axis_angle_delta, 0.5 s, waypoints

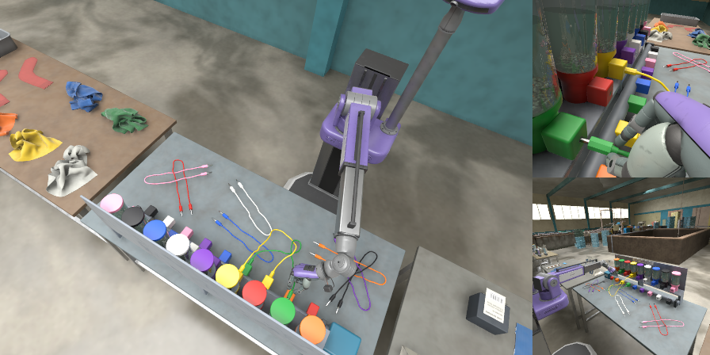R 858 134 153, 53 0 -85, 1 -100 1, 0, tips 16 38 122, 15 64 122, 7 33 75, -8 30 68, -17 31 60. Base. Camera 1181 132 1309, -50 -25 -83, -52 85 6

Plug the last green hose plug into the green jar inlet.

position: -0.1 -0.1 0.0; rotation: 0.07 -0.88 0.46 1.6; gripper: 0.1; thumb: -0.1 0.4 -0.1; index: 0.0 -0.1 0.0; middle: -0.1 0.1 0.7; ring: 0.0 0.1 0.5; little: 0.0 0.1 0.6
base: 0.1 0.0 0.0
